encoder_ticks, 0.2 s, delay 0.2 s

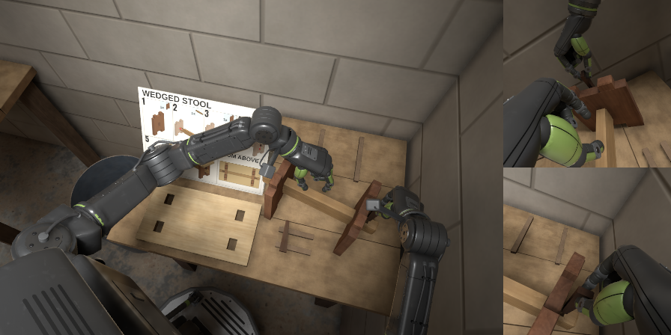R joints 60 34 -41 80 59 -73 20, 627 -191 231, -3 23 -97, 97 23 2, 0, tips 15 38 124, 16 57 125, 6 45 63, -10 43 56, -22 41 51. L joints 63 14 -43 83 69 -76 -6, 546 -37 271, -5 -22 -97, -51 84 -16, 19, tips 15 -23 125, 15 -71 126, 6 -43 74, -10 -40 66, -21 -39 60. Torso joints 475. Base. Camera 203 -159 1036, 33 32 -89, 67 -74 -2
2733,2438,1580,2960,2715,1221,2271,0,15,38,124,16,57,125,6,45,63,-10,43,56,-22,41,51,2764,2203,1557,2987,2835,1182,1974,19,15,-23,125,15,-71,126,6,-43,74,-10,-40,66,-21,-39,60,475,0,0,2048

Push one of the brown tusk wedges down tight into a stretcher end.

2713,2448,1587,2977,2719,1234,2276,0,19,58,117,20,39,117,6,45,64,-11,42,56,-21,41,51,2764,2202,1557,2987,2835,1182,1974,20,15,-23,125,15,-71,126,6,-44,74,-10,-40,66,-21,-39,59,475,0,0,2048
